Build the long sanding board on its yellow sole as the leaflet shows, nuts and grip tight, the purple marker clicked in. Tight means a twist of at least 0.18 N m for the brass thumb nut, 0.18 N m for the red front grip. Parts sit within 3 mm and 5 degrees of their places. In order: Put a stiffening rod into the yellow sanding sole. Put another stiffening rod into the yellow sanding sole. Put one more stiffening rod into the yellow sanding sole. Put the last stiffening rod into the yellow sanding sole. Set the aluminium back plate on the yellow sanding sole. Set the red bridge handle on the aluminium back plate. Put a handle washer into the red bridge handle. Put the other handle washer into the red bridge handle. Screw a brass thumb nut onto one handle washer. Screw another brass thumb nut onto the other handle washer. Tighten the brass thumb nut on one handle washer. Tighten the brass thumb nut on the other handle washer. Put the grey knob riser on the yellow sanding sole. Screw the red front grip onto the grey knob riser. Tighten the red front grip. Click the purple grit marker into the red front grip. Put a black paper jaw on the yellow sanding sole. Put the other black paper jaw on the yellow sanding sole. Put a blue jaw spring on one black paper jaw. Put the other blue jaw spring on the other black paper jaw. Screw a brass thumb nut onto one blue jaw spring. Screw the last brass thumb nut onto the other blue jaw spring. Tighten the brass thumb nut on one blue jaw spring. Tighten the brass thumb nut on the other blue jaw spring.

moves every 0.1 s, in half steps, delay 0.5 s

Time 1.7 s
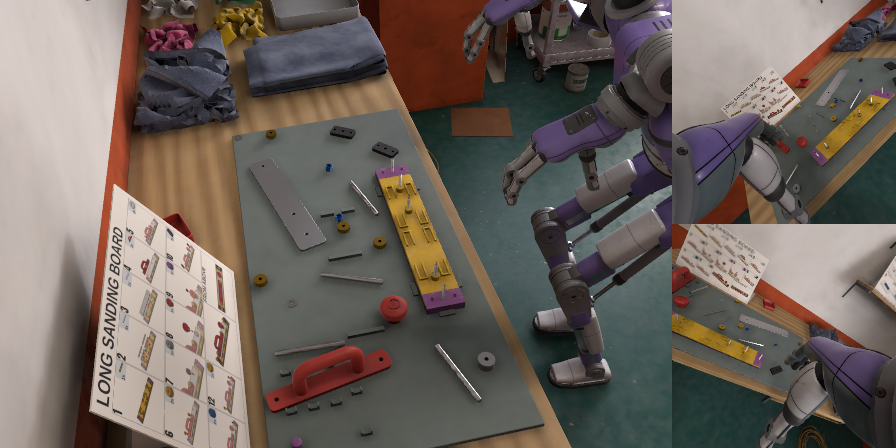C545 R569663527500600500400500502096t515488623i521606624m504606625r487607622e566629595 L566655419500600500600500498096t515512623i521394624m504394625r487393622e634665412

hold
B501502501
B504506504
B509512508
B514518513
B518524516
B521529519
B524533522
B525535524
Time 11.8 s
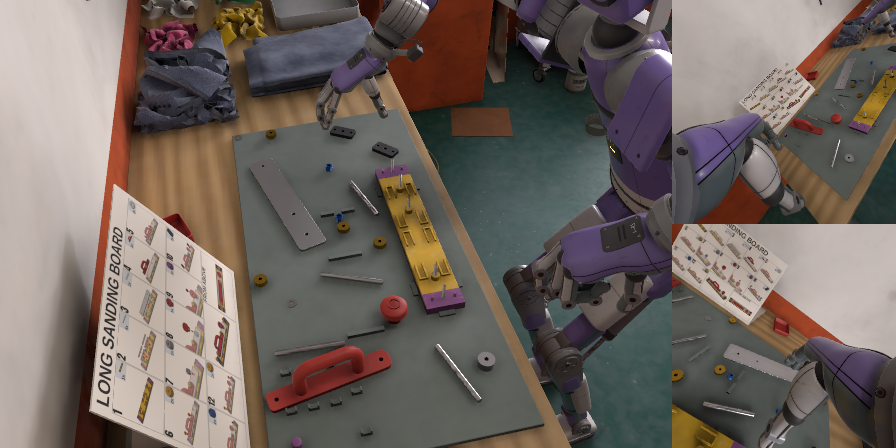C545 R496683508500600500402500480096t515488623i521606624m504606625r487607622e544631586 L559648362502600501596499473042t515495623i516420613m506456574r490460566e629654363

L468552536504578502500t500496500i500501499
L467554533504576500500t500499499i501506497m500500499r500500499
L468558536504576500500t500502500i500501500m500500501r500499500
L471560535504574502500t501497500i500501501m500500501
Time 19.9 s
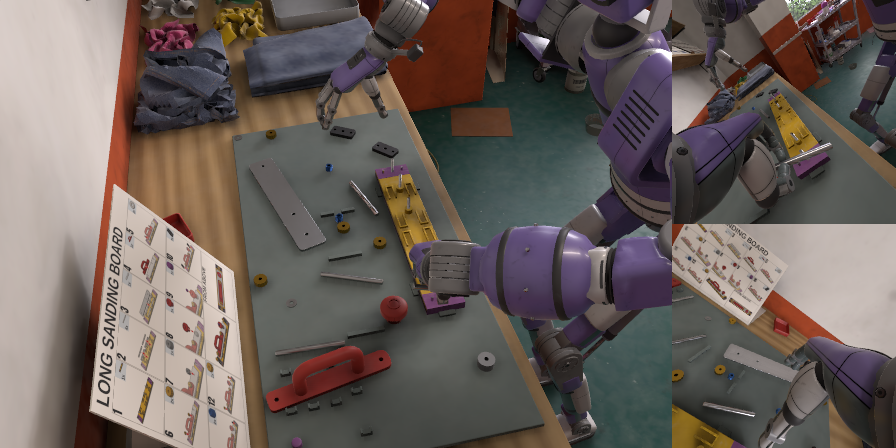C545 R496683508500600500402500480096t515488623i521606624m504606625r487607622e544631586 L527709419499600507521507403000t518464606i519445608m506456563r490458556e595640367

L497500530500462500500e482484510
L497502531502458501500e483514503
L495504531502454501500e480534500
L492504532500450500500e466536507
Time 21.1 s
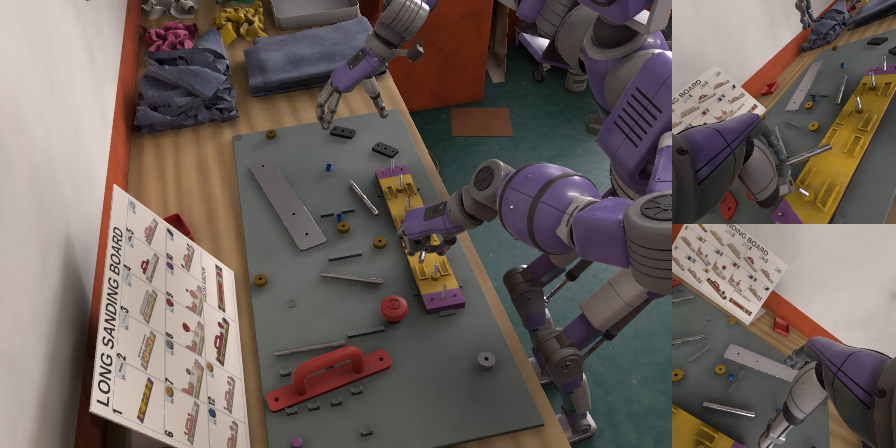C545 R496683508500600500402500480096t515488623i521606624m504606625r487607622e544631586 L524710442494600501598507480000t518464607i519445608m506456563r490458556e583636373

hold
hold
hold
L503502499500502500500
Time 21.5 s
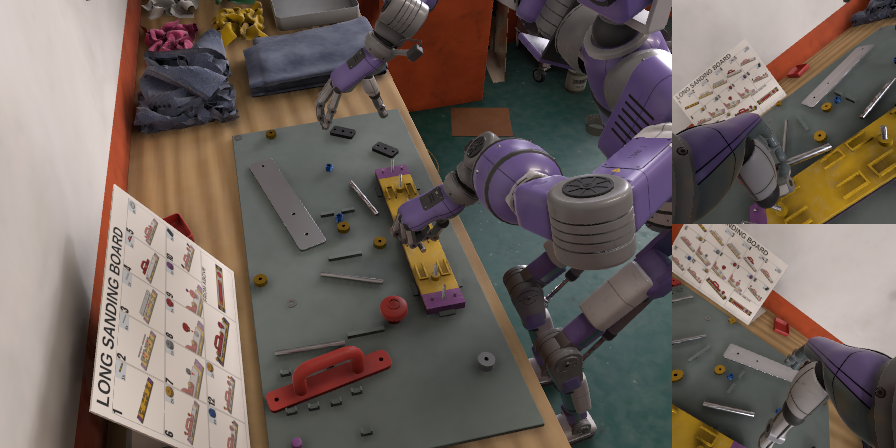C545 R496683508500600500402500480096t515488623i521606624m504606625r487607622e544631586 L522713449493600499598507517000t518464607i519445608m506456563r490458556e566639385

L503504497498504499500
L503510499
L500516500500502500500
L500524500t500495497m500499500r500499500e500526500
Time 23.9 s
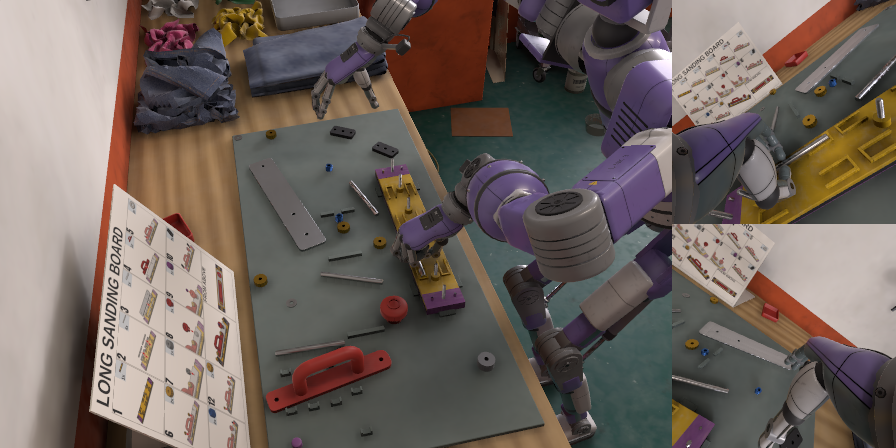C545 R493691530500600500402500481096t515488623i521606624m504606625r487607622e557639599 L522725450493600498598507519005t518468606i518441608m506455563r490457556e563647387

Lr500501502e501528503
hold
hold
L500502500
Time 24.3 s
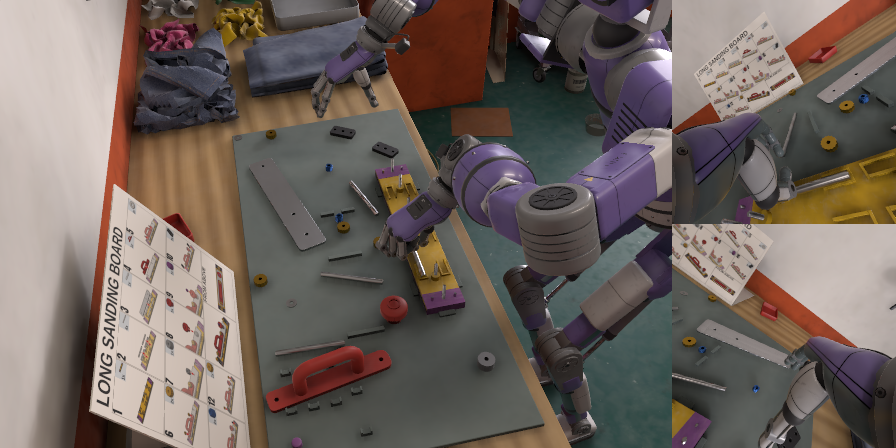C545 R493692531500600500402500481096t515488623i521606624m504606625r487607622e558639600 L515718449493600497590507544008t518469606i518436608m506457572r490459563e560647390

hold
L500494500
L500478500e497478501
L500452500e496450500
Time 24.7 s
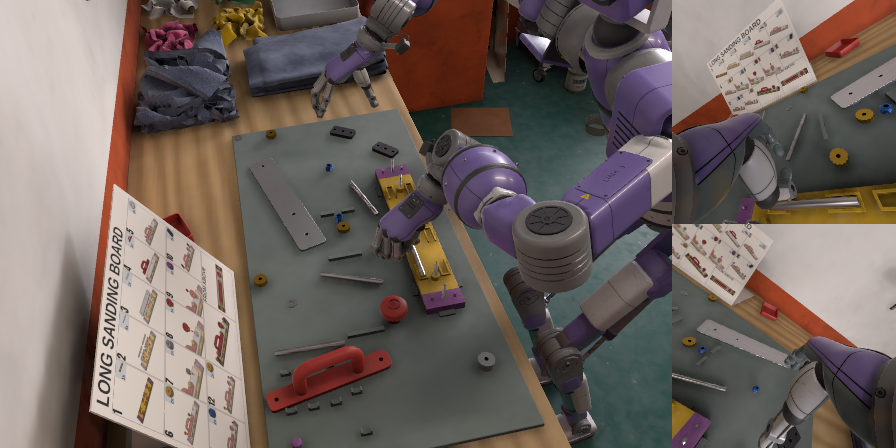C545 R493691531500600501402500481096t515488623i521606624m504606625r487607622e558639600 L513717447494600497585507552008t518470606i518436608m506457574r490460566e560656391

L501422498e498414499
Re500496500 L505400494e508398497
L515384481
L527386466499502497500
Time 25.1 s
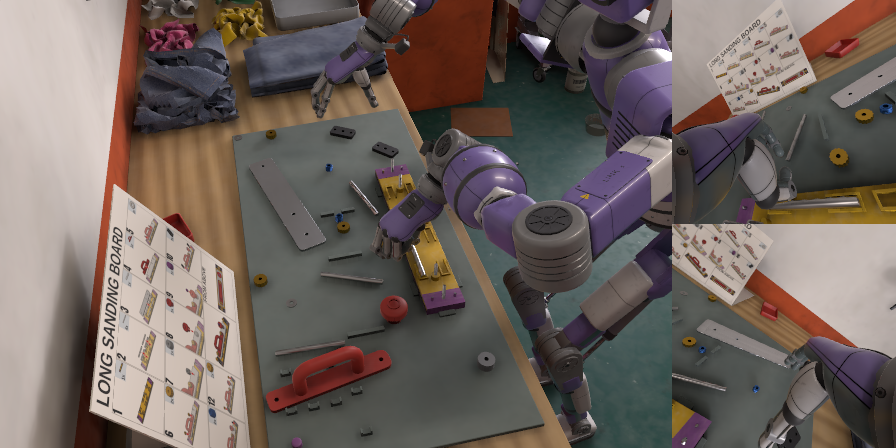C545 R493692531500600501402500481096t515488623i521606624m504606625r487607622e558639600 L513716447494600497585507552008t518470606i518436608m506457574r490460566e560656391

L538396451500504496500
L545402439502504496500e580464440
L551412431502504496500
L556420425500506496500
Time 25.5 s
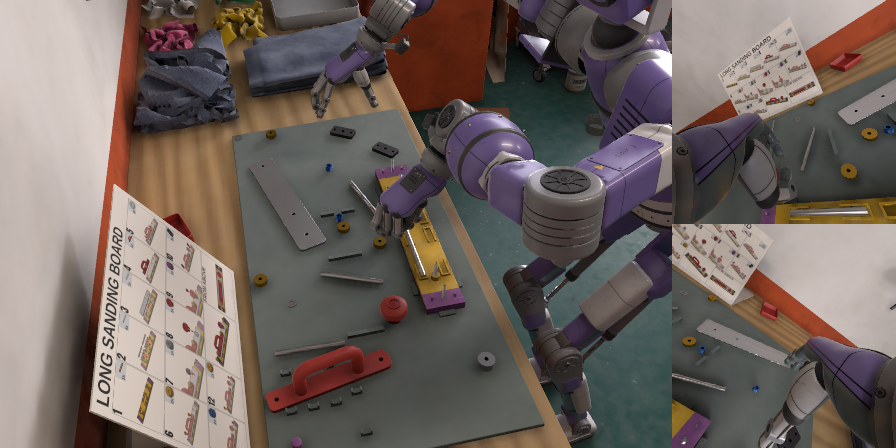C545 R492691531500600500402500481096t515488623i521606624m504606625r487607622e558639600 L514699446494600497585507552008t518469606i518436608m506457574r490460566e560641390

L561426420500506496500
L565434415502506495500
L563448419502504495500e606528456
L556462425502504496500
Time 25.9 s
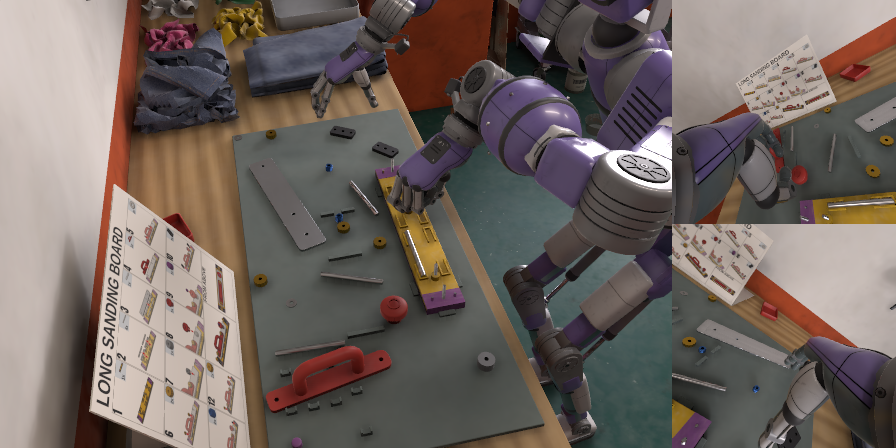C545 R493692531500600500402500481096t515488623i521606624m504606625r487607622e558639600 L522677436495600498587505550008t518469606i518436608m506457574r490460566e573628381

L543484440500504496500
L526498461
L512504483
hold
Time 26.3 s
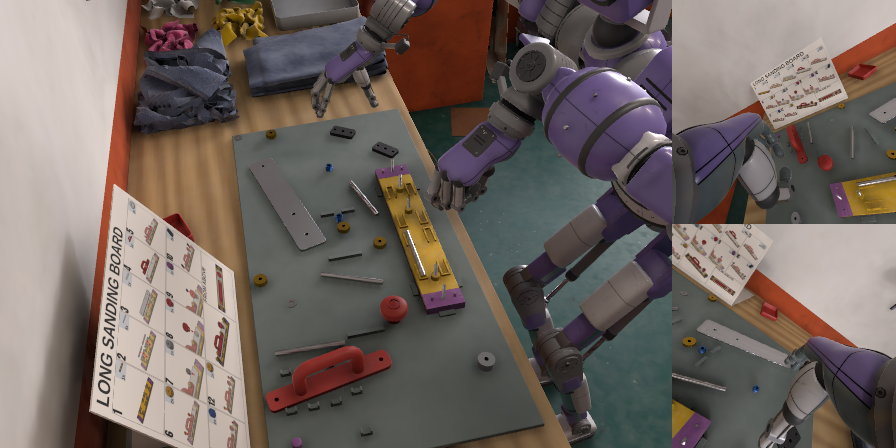C545 R493691531500600500402500481096t515488623i521606624m504606625r487607622e558639600 L536662419497600499589503546008t518469606i518436608m506457574r490460566e596627369

hold
hold
L501500498
L500500496
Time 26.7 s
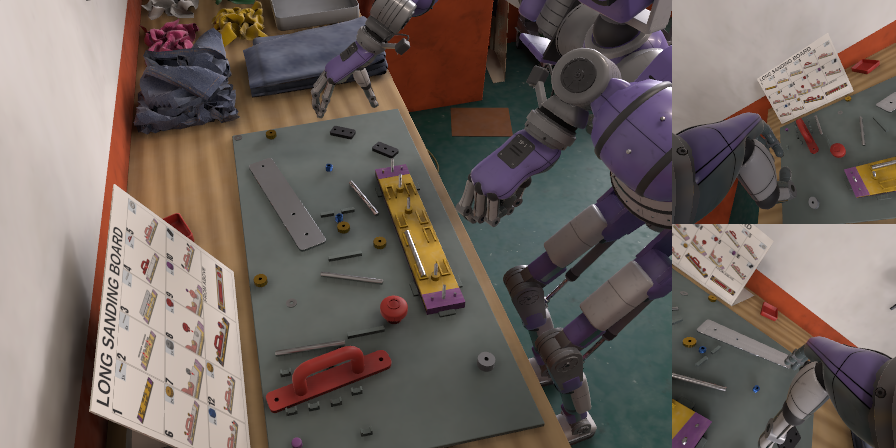C545 R493692531500600500402500481096t515488623i521606624m504606625r487607622e558639600 L544659409499600500590501544008t518469606i518436608m506457574r490460566e612633364

L501498494502498501500
L501496489504494502500
L501496483504492502500
L502496477504492502500
L504494473505490502500e524502500
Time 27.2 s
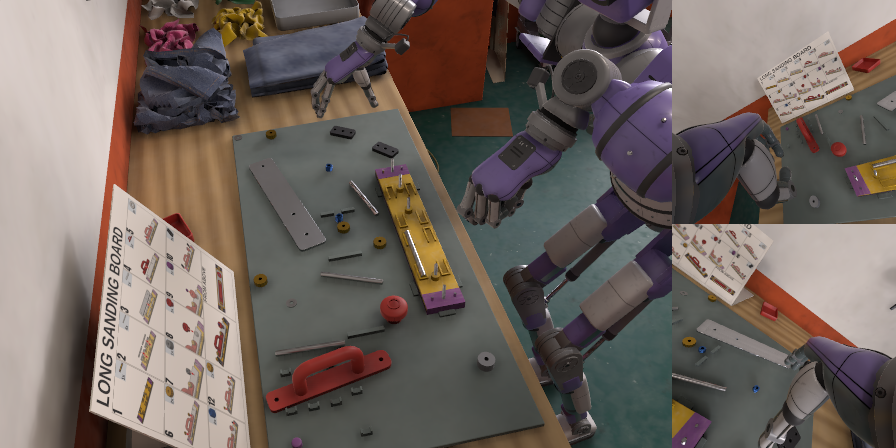C545 R493692531500600501402500481096t515488623i521606624m504606625r487607622e558639600 L544660408500600500590500544008t518469606i518436608m506457574r490460566e613634364

L503494470507488503500e527504499
L503494469507486503500e528508497
L505496465510486502500e529512498
L505494460512484503500
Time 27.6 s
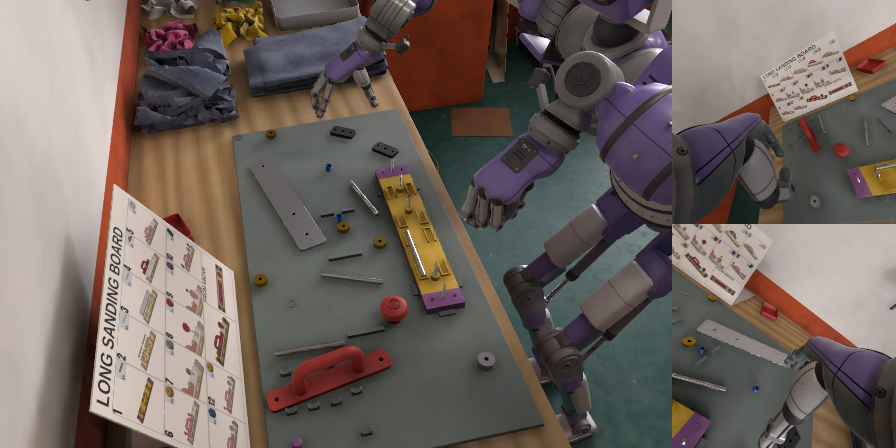C545 R493692531500600500402500481096t515488623i521606624m504606625r487607622e558639600 L544659406499600501588500547008t518469606i518436608m506457574r490460566e615635364

L506496459515484505500
L506502459517482506500
L506504459519482506500
L506508459522482505500
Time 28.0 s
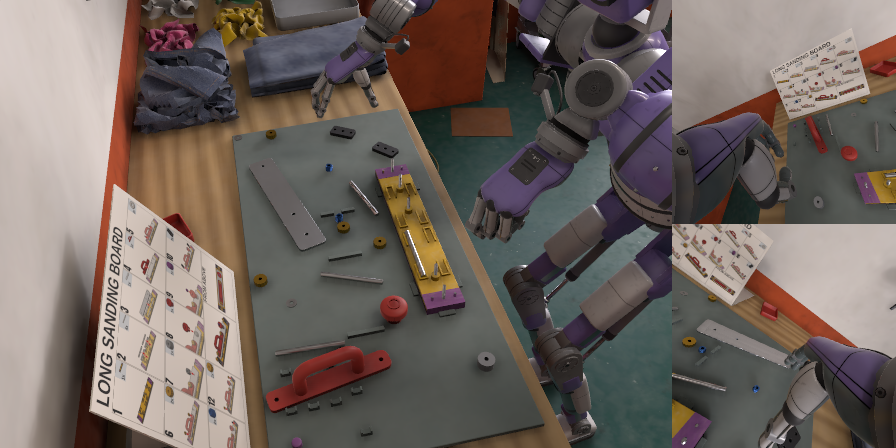C545 R493691531500600500402500481096t515488623i521606624m504606625r487607622e558639600 L545658400497600506584500554008t518469606i518436608m506457574r490460566e620636363

L504514462524482505500e528536502
L500520467529482504500
L496526474531484503500
L491532481534484502500
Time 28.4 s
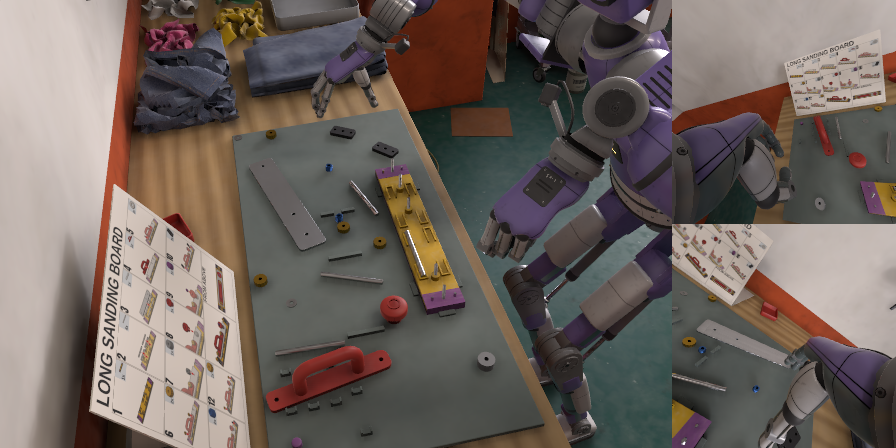C545 R493692531500600500402500481096t515488623i521606624m504606625r487607622e558639600 L546657392492598516577496563008t518469606i518436608m506457574r490460566e626641363

Re500500500 L485538489538484500500e480578504
L478542499541486497500e461592504
L465552515548488496500e447600506
L447564533556490493500e434598510
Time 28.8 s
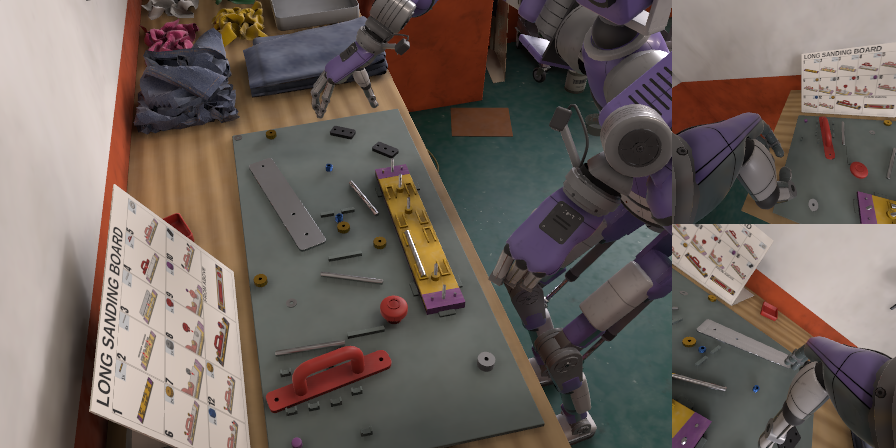C545 R493692531500600501402500481096t515488623i521606624m504606625r487607622e558640600 L546660385485593532569486571008t518469606i518436608m506457574r490460566e632648363

L436560550557494491500e424584512
L436548559549498489500e428562513
L442536564538500489500e432546515
L443526571532504488500
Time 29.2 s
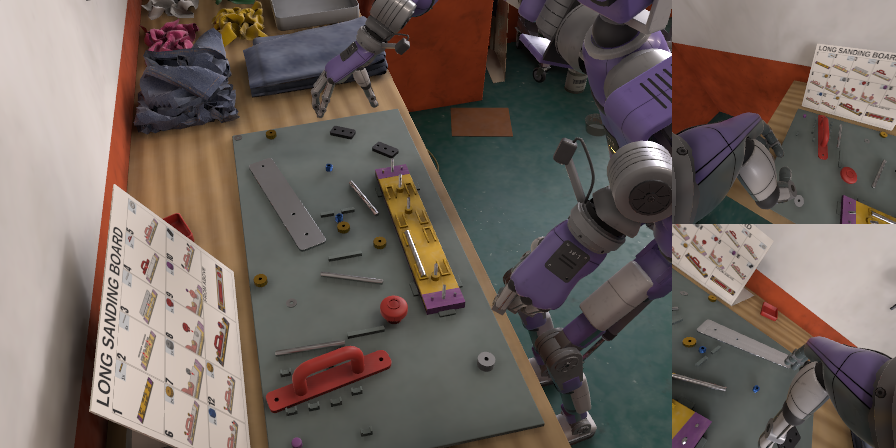C545 R493691531500600500402500481096t515488623i521606624m504606625r487607622e558639600 L545665382480585549561471574008t518469606i518436608m506457574r490460566e634656364

L439520580530508487500
L439514586526510486500e416514521
L440508593518512484500e416500521
L444502600512512483500e412488524
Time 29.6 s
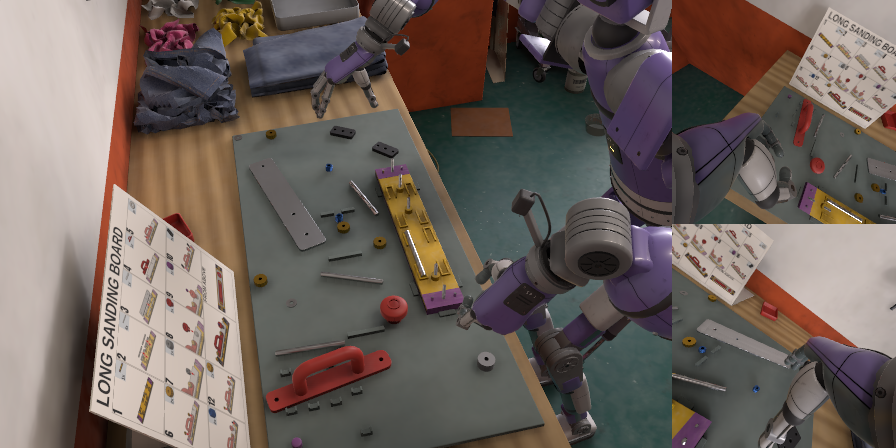C545 R492692531500600501402500481096t515488623i521606624m504606625r487607622e558640600 L534675391481562576555442561008t518469606i518436608m506457574r490460566e621672366

L449498602507514484500e411480527
R500500500 L456496601501514483500e415468527
L464496598495512482500e416458530
L469494591489508482500e421448532
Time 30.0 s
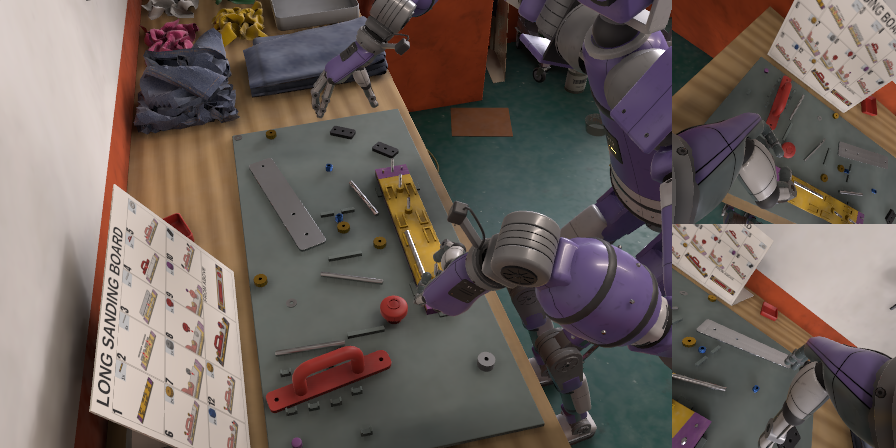C545 R492692531500600501402500481096t515488623i521606624m504606625r487607622e558639600 L522679408491546588551426544008t518469606i518436608m506457574r490460566e604677370

L475496583482506481500e427440535
L479498570479504484500e435436536
L482500558474502486500e444430536
L483498547470500489500e449424538
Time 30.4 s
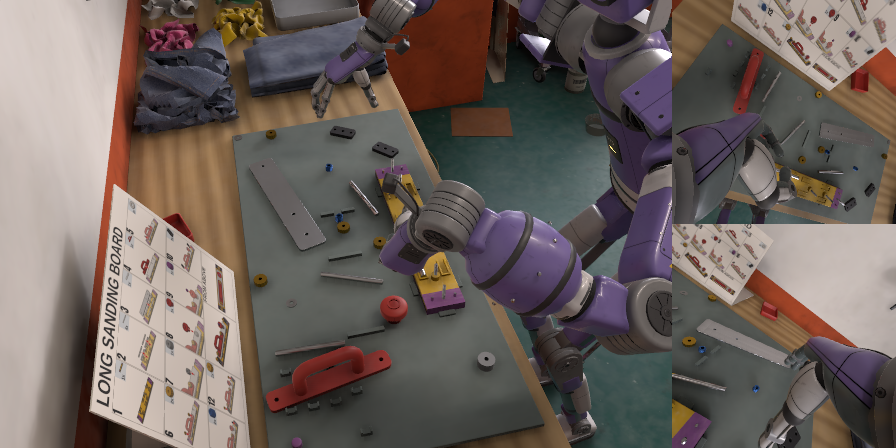C545 R493692531500600501402500481096t515488623i521606624m504606625r487607622e558640600 L511679429506540591545417534008t518469606i518436608m506457574r490460566e585673375

L484498535467496491500e458422538
L485496524465494495500e467424538
L486496516461494498500e468424545
L485496509461494500500e475424546
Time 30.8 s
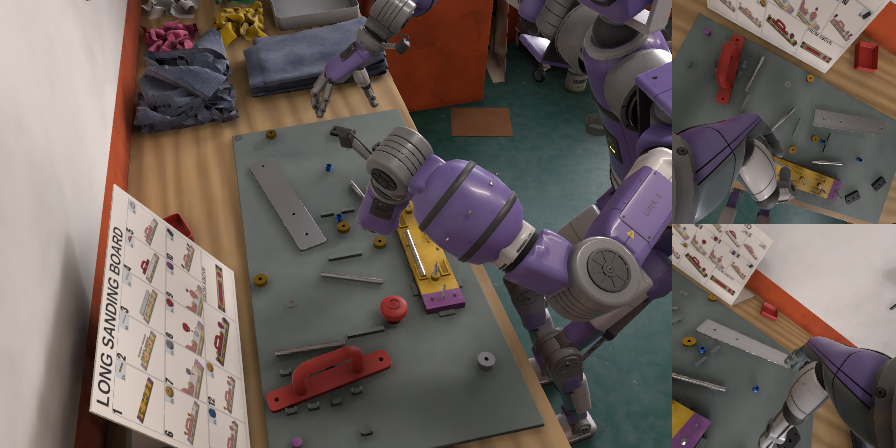C545 R493691531500600501402500481096t515488623i521606624m504606625r487607622e558640600 L506678446517549585535416541008t518469606i518436608m506457574r490460566e569661382

L483494503459494503500e479424550
L484492497458494505500e483432552
L486488492457494507500e489432552
L486486487456494509500e490438555
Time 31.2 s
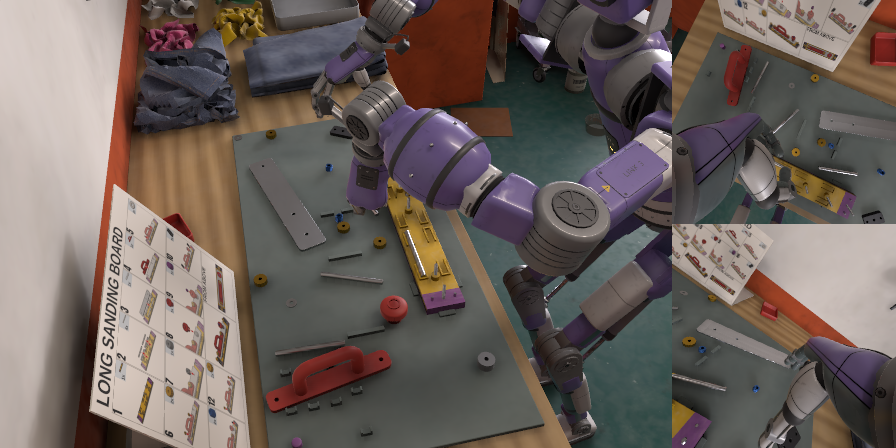C545 R493692531500600501402500481096t515488623i521606624m504606625r487607622e558640600 L503679454520566572528426561008t518469606i518436608m506457574r490460566e560645391

L484480486458496510500e496444551
L485480484463498509500e498452548
L487476481465496510500e502456545
L489474482466496511500e503462541
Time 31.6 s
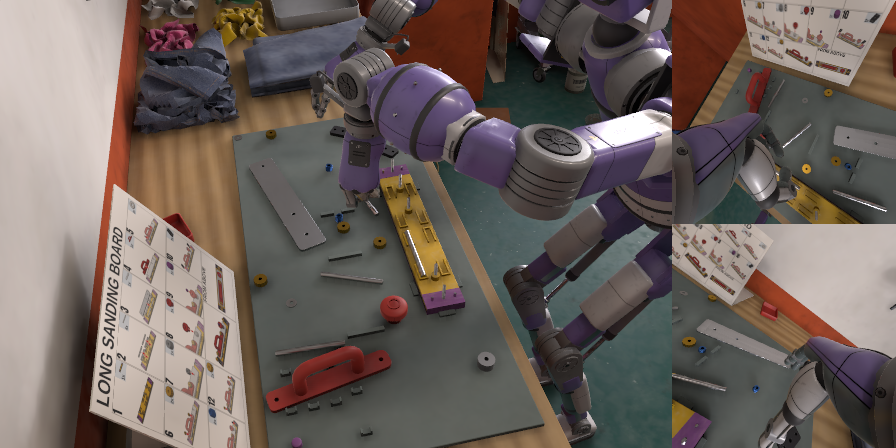C545 R492692531500600501402500481096t515488623i521606624m504606625r487607622e558639600 L499678454516585551526447581008t518469606i518436608m506457574r490460566e555630401

L489474482471496511500e505466537
L490474484476496509500e505470533
L493478486479496508500e505476528
L494482489484498506500e503482521
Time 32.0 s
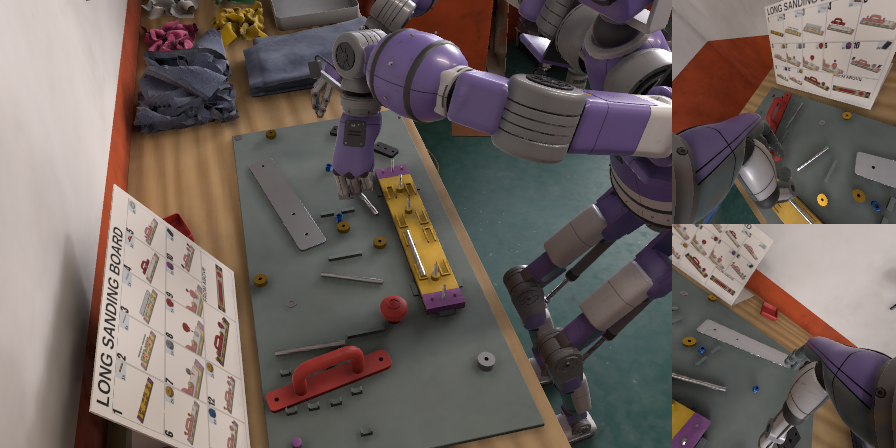C545 R493691531500600501402500481096t515488623i521606624m504606625r487607622e558639600 L496675450510597524525475593008t518469606i518436608m506457574r490460566e554618412

L497486492487500505500e503486517
L497490497492500503500
hold
hold
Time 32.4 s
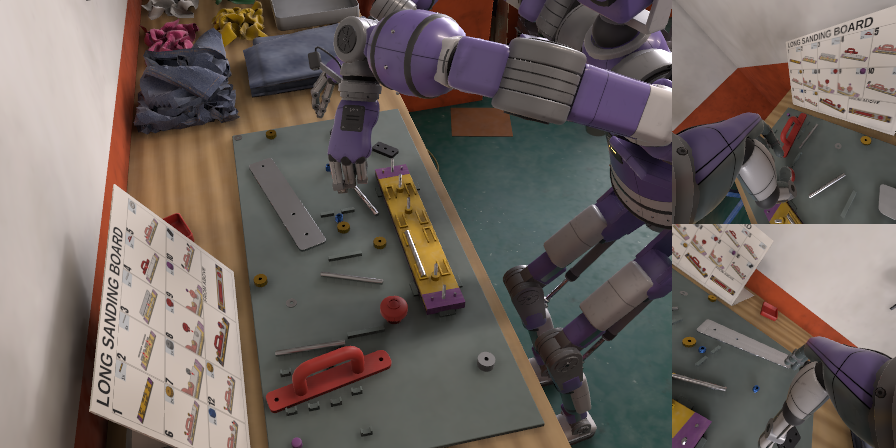C545 R493691531500600501402500481096t515488623i521606624m504606625r487607622e558640600 L493670445502600503523496597008t518469606i518436608m506457574r490460566e555610419

L500516500
L500536500
L501564498
L498584499
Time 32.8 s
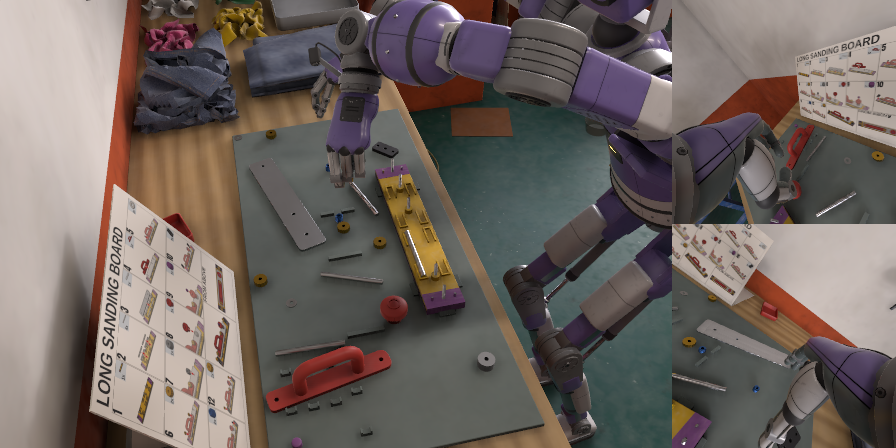C545 R493692531500600501402500481096t515488623i521606624m504606625r487607622e558639600 L492666443499600493523507597008t518469606i518436608m506457574r490460566e555607423

L500604500
L500610500e472566494
L500616500e470574497
L500612500e473582496
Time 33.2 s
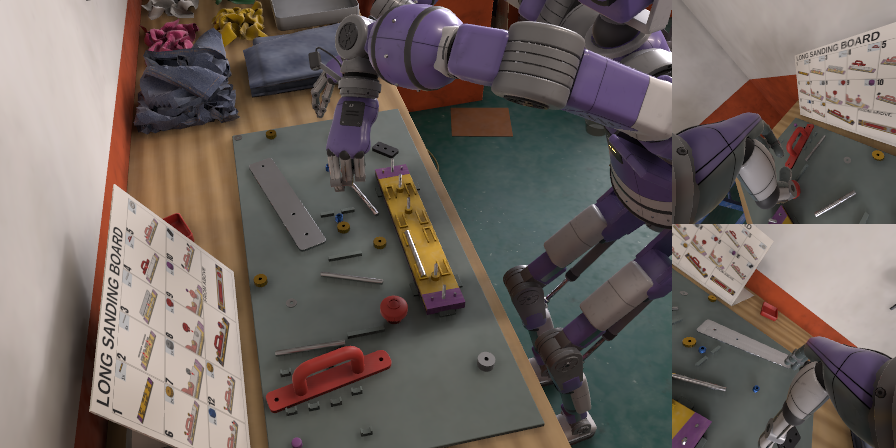C545 R493691531500600501402500481096t515488623i521606624m504606625r487607622e558639600 L492670443499600493522507597008t518469606i518436608m506457574r490460566e555609423

L500610500e478578499
L500602500e485576500
L500582500e489568499
L502562501e494552499
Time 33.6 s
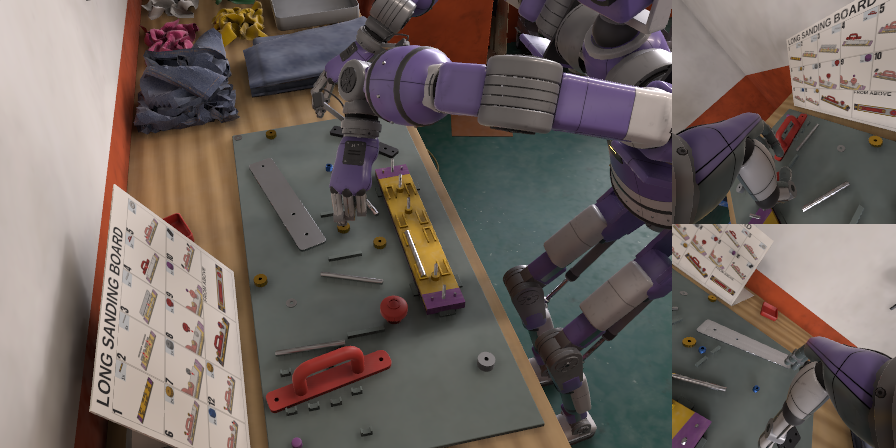C545 R493692531500600501402500481096t515488623i521606624m504606625r487607622e558640600 L492690443499600493522507597008t518469606i518436608m506457574r490460566e550620421

L501530498e498524499
L500510500e501506498
Le501500498
hold
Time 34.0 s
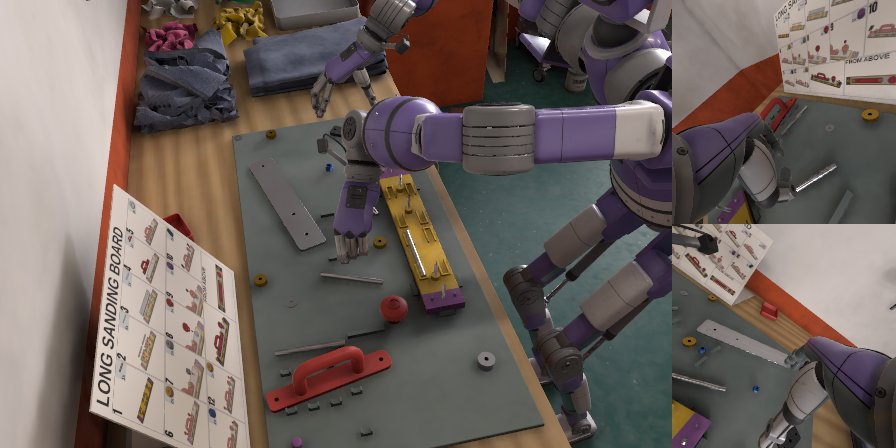C545 R493691531500600501402500481096t515488623i521606624m504606625r487607622e558639600 L492713443499600493522507597008t518469606i518436608m506457574r490460566e545636421

hold
hold
L502516501
L501534503e499530502
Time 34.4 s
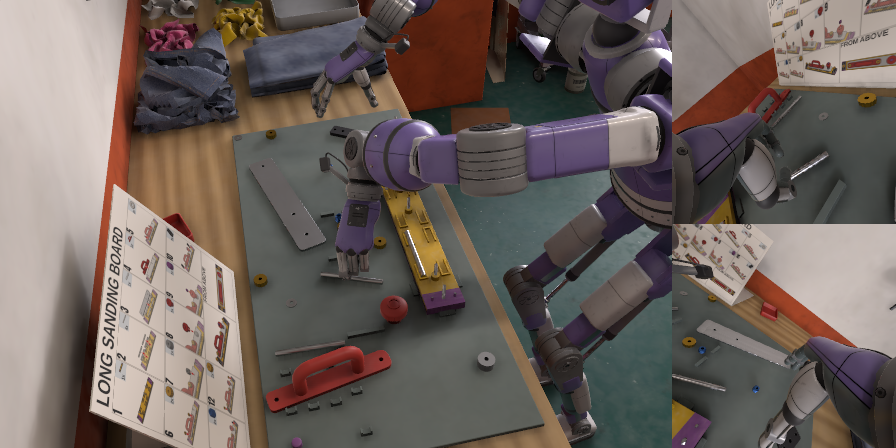C545 R492691531500600500402500481096t515488623i521606624m504606625r487607622e558639600 L492721443499600493522507597008t518469606i518436608m506457574r490460566e544643421

L501542503e497546501
L500538500
L501528498
L500516500
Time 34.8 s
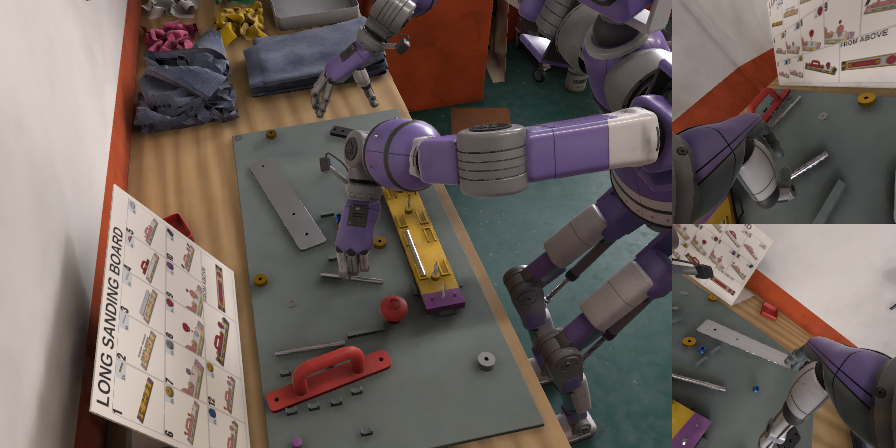C545 R493691531500600501402500481096t515488623i521606624m504606625r487607622e558639600 L492721443498600493522507597008t518469606i518436608m506457574r490460566e544643421

hold
hold
L500504500t500501501
Li500501499
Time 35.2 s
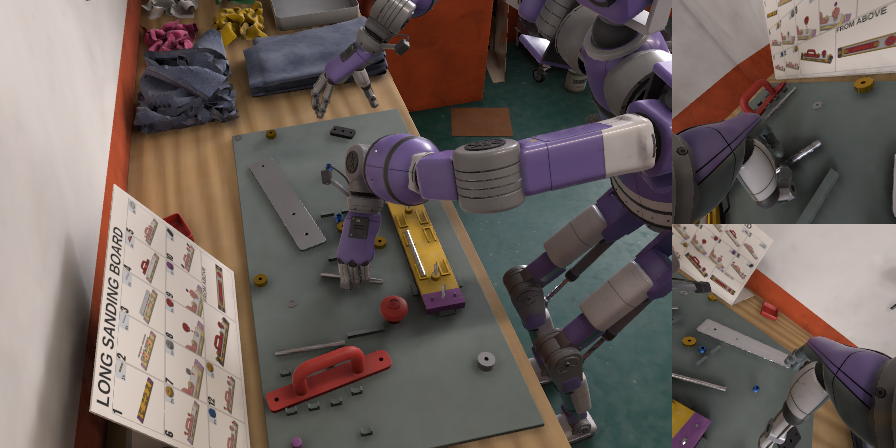C545 R492692531500600501402500481096t515488623i521606624m504606625r487607622e558640600 L492730443499600493522507597008t518469606i518436608m506457574r490460566e544650421

Lt500498501i501504500
L500502500t500496501i501505500
L500500500i500505500
L501500498i500505499
Lt500498500i500505500
Lt500498500i501505500
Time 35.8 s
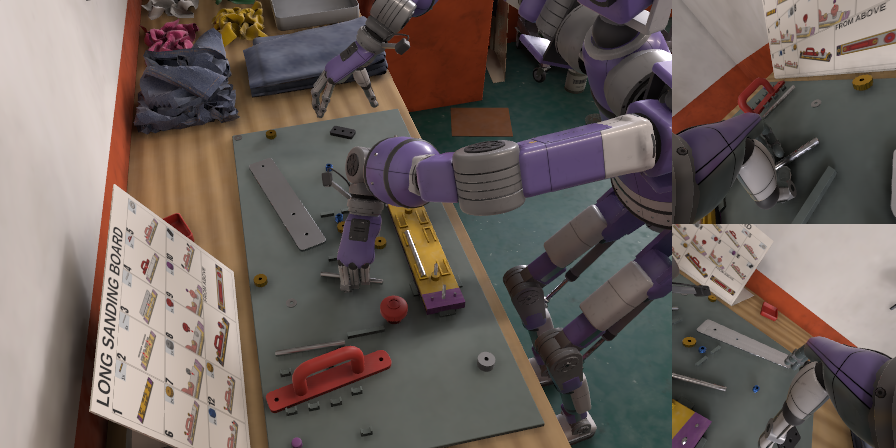C545 R493691531500600501402500481096t515488623i521606624m504606625r487607622e558640600 L492731443498600493522507597007t517469606i518436608m506457574r490460566e544651421

Lt500498500i500499500
Lt500500499i500501499
Lt501498497i501504497m500500498r500499498
Lm500500497r500500497
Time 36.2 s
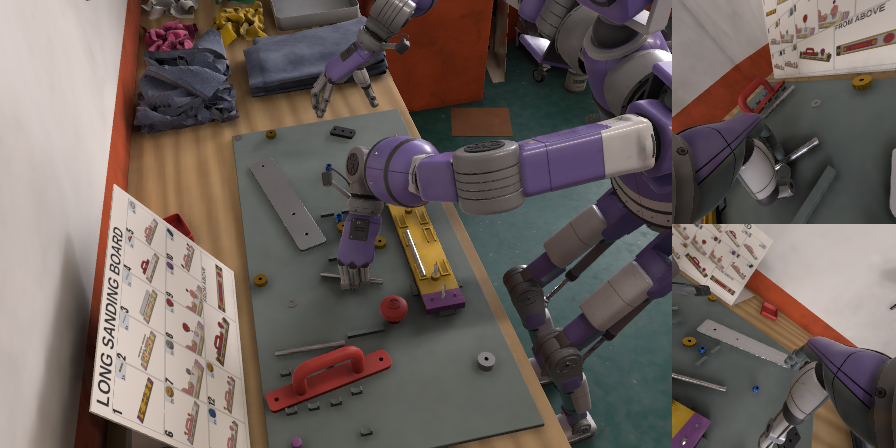C545 R493692531500600501402500481096t515488623i521606624m504606625r487607622e558640600 L492730443499600493522507597001t517466607i518442608m506457574r490460566e544651421

Lt500496498i501505498m500500497
Lm500500497r500500497
Lm500500497r500500497
Li500504498m500500497
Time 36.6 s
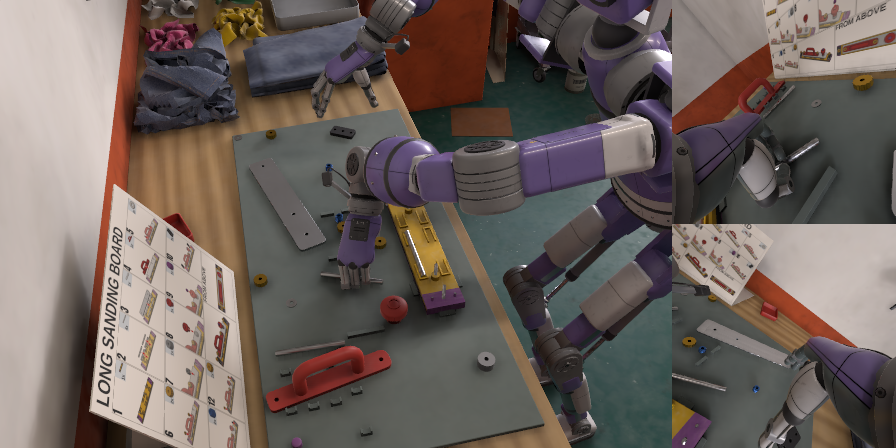C545 R493691531500600501402500481096t515488623i521606624m504606625r487607622e558640600 L492730443499600493522507597000t517465606i518443608m506457574r490460566e544651421

Lm500500497r500500497
L500494500i501505498m500500497
L500488500
L500478500m500500497r500499498
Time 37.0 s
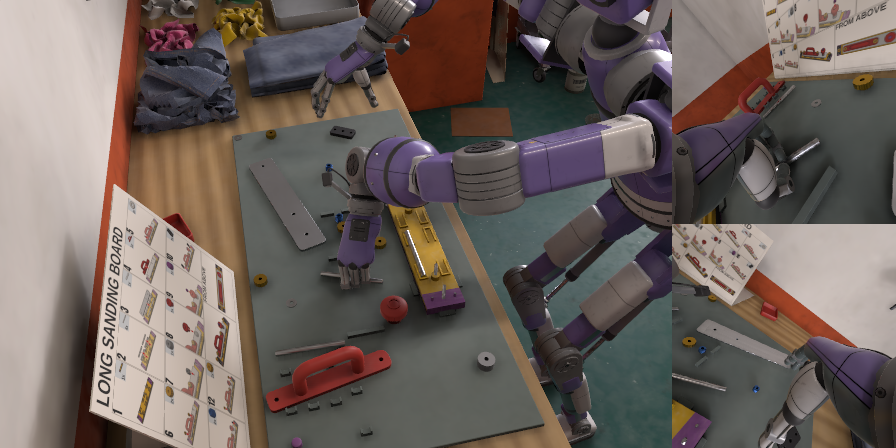C545 R493691531500600501402500481096t515488623i521606624m504606625r487607622e558640600 L492731443499600493522507597000t518465605i519445607m506457570r490460562e544651421

L500472500
L500462500
L500460500t501496499m500499499r500499499
L500472500
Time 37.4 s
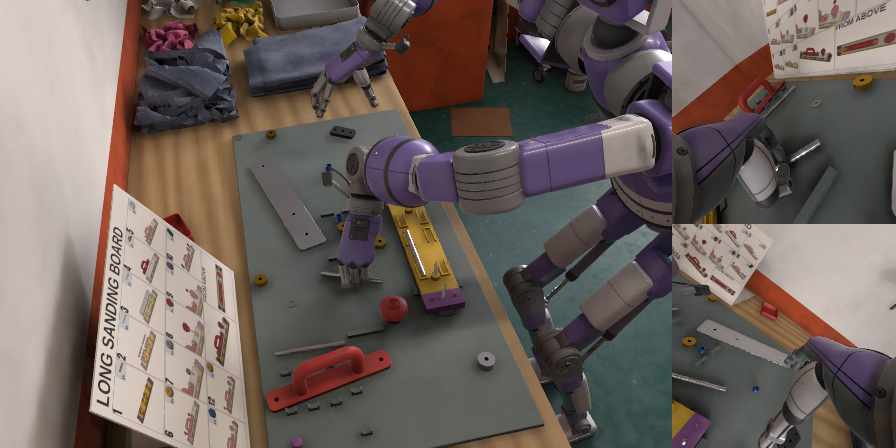C545 R493692531500600501402500481096t515488623i521606624m504606625r487607622e558640600 L492730443499600493522507597000t517465606i519445608m506457566r490460559e544651421

hold
Lm500499499r499499499
hold
L501500503
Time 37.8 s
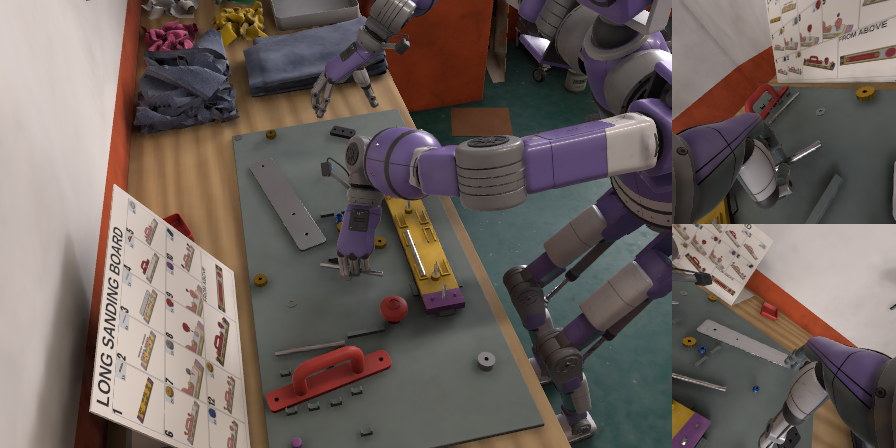C545 R493691531500600501402500481096t515488623i521606624m504606625r487607622e558640600 L492723443498600493522507597000t517465606i519445608m506457564r490459557e544648420

L511498520500504500500
L519494540500510500500e498488514
L531488558500522500500
L535484567500532500500
L538484570502542501500
